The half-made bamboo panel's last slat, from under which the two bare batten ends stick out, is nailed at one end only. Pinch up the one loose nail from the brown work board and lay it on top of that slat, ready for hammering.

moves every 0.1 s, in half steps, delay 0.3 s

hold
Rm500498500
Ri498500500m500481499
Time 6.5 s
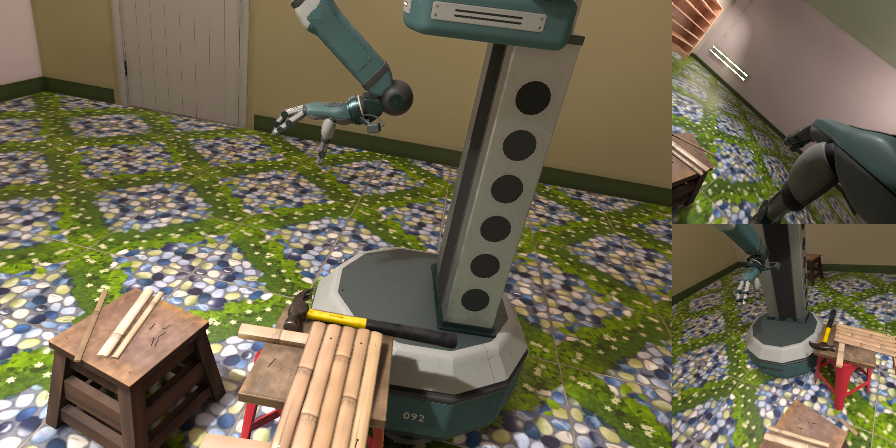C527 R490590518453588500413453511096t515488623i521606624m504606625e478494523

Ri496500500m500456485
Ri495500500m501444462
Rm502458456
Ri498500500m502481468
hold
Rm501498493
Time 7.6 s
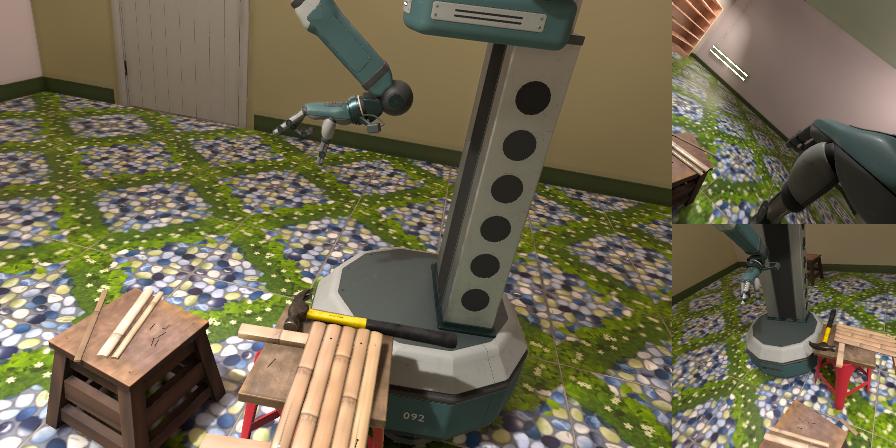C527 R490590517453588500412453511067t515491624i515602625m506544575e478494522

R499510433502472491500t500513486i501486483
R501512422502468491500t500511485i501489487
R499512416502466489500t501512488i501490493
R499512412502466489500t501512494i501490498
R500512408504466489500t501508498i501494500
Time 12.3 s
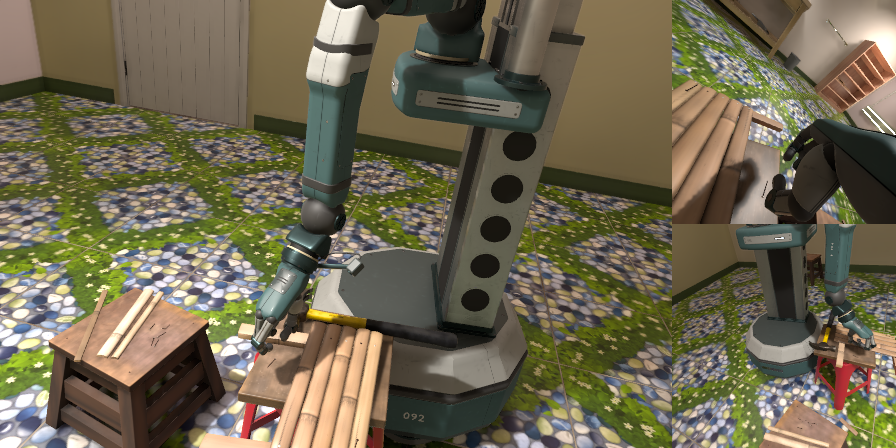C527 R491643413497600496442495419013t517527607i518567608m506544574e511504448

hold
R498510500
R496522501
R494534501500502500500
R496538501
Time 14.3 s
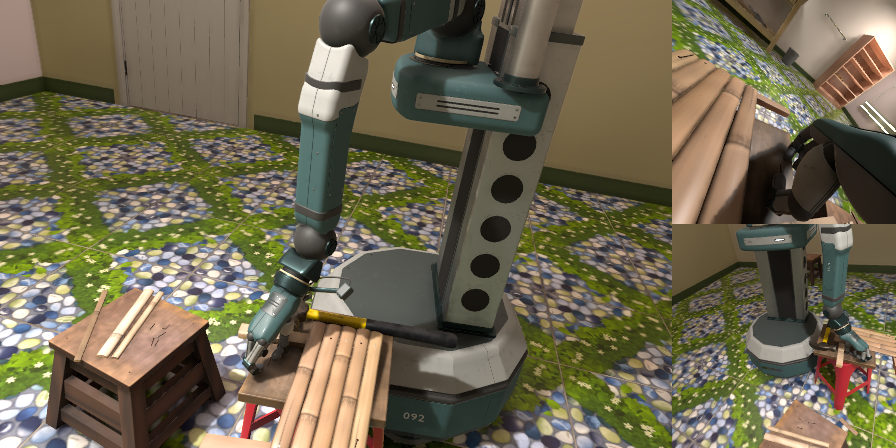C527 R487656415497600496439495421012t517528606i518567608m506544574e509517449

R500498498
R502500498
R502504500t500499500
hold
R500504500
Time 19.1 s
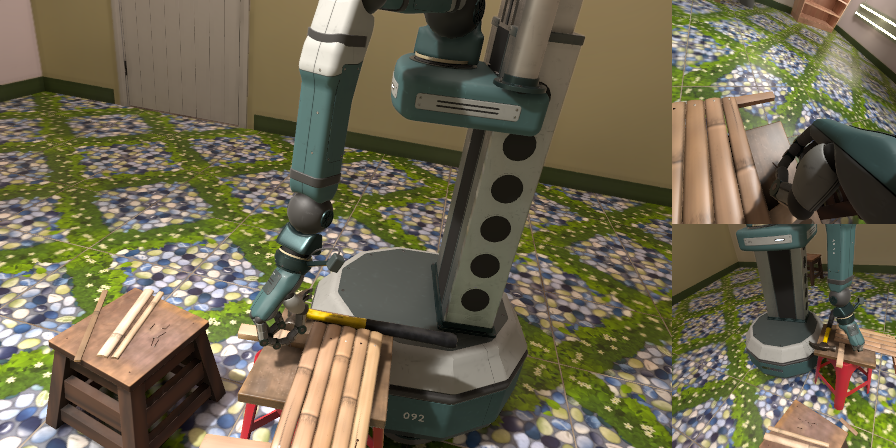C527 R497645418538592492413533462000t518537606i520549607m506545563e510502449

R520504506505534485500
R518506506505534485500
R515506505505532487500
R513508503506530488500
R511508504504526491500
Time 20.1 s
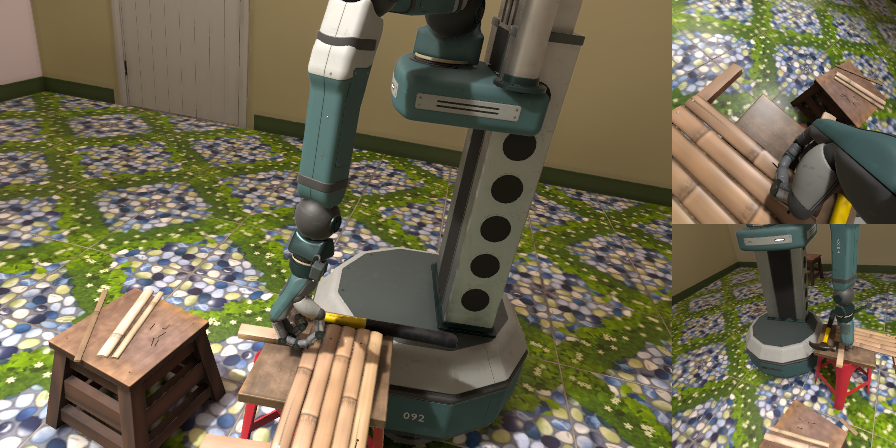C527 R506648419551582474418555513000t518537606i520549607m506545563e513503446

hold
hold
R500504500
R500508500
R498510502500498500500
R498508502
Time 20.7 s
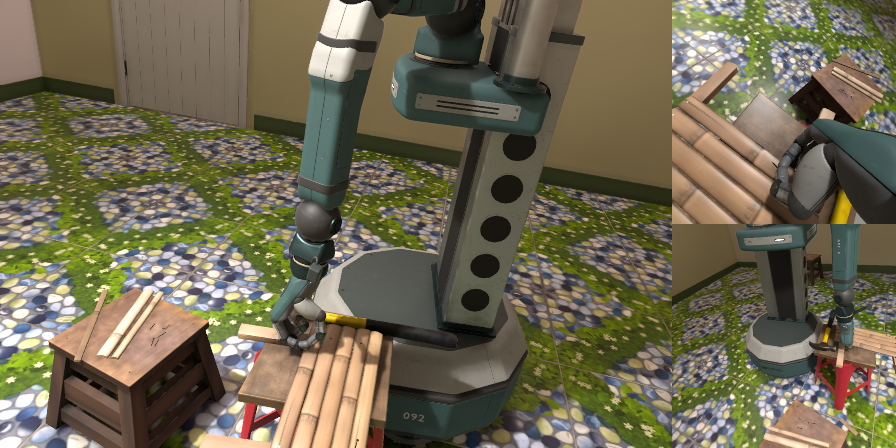C527 R506648419551582473418556515000t518537606i520549607m506545563e513503446

R500506502
R500504500
hold
hold
hold
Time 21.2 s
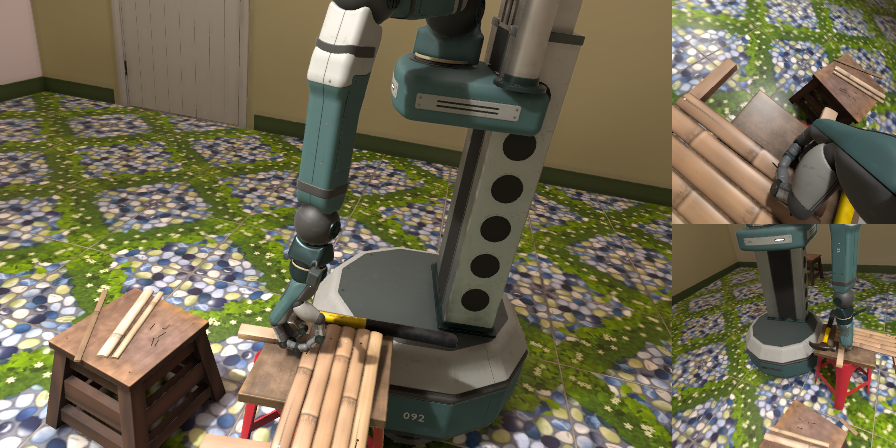C527 R506650419551582474418556515000t518537606i520548607m506545563e513505446

R502500502t500503499i501497498
Rt500501500i500499500
Rt500498500i499502501
R502500500t500495501i499504501
Rt500494501i499505501
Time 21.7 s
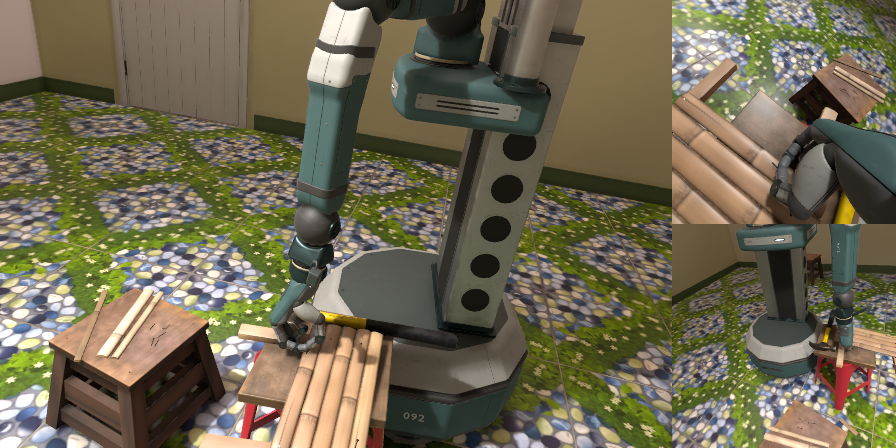C527 R506650420551582474418556515000t518537606i520548607m506545563e513505446

Rt500498500i499505501
Rt500503499i499505501
Ri499504502
Ri499504502
Rt500494500i498516501m500499503
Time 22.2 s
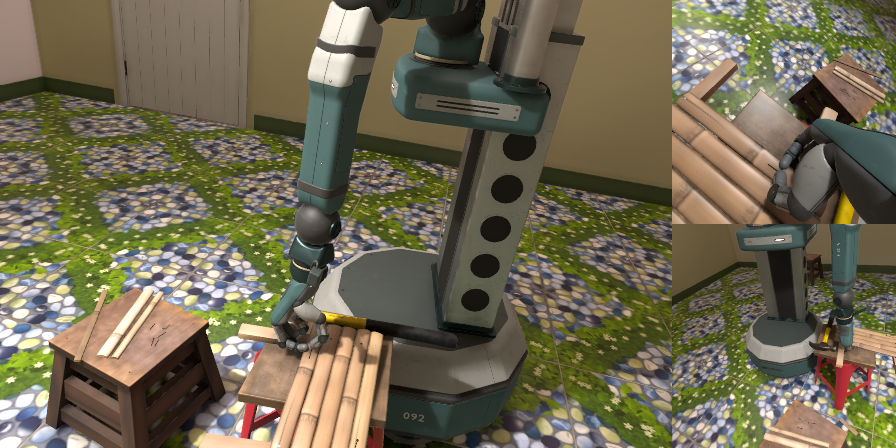C527 R506650420551582474418556515000t518533606i519552607m506545563e513505446

R502496500i498518501m500500504
R502490502i498518501m500497506
R502482502498502500500i499510500m500499507
R501472504i500499500m500500506
R502456510i501494500m500501505
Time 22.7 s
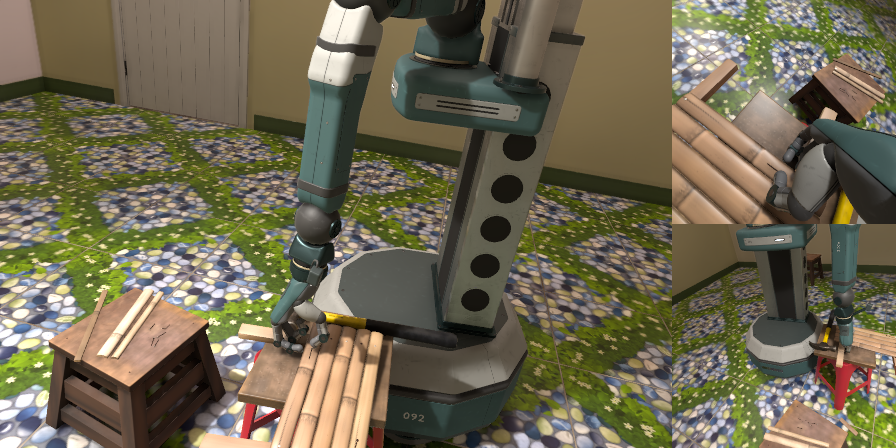C527 R506649420551582474418556515011t518530606i517569608m506544567e513504446

R504444520500502500500i501493500
R507432533502504500500
R509432541502504500500i500498500
R509444541500504500500
R507462531500504500500
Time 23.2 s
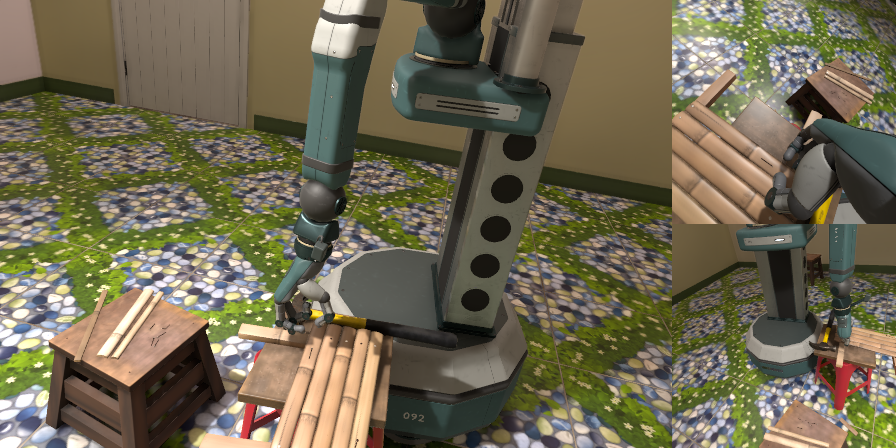C527 R507637424550582472419556516010t518529606i518565608m506543574e513491449

R504482518
hold
R500500500
hold
hold
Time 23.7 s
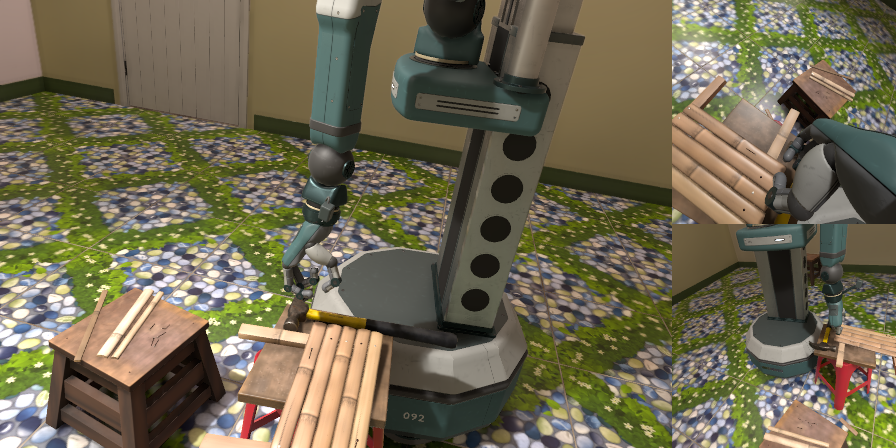C527 R508628431549582471419556518010t518529606i518565608m506543574e513482452

hold
hold
hold
hold
hold
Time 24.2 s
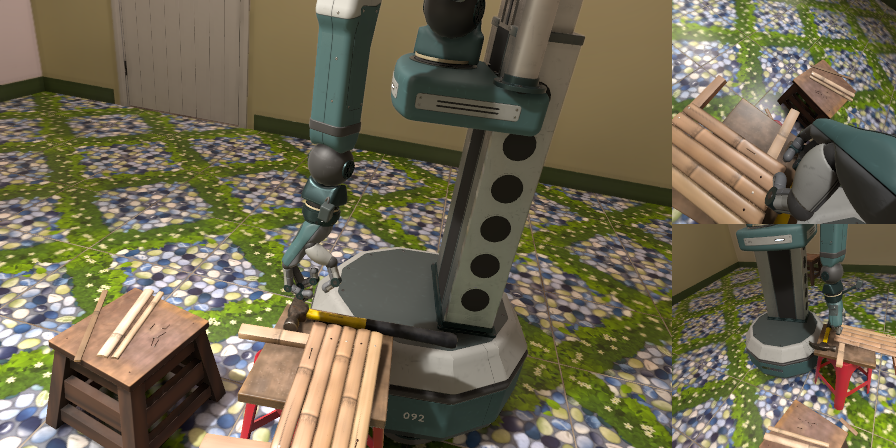C527 R508628431550582471419556518010t518529606i518565608m506543574e513482452

hold
hold
hold
hold
hold
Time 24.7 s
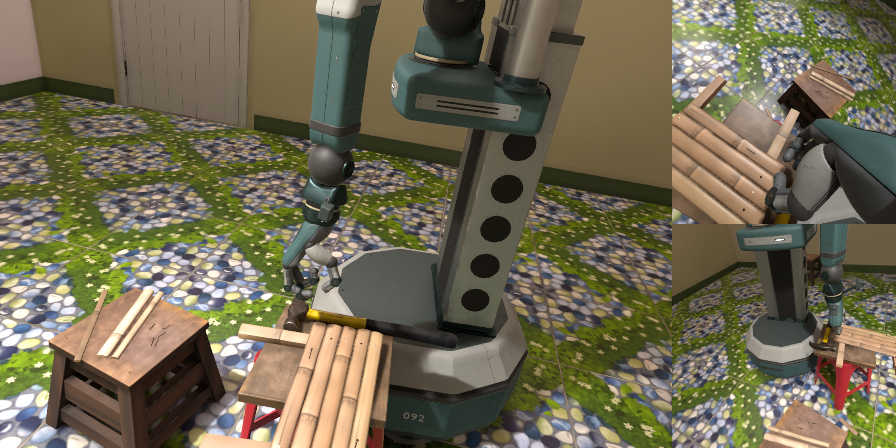C527 R508628431550582471419556518010t518529606i518565608m506543574e513482452

done
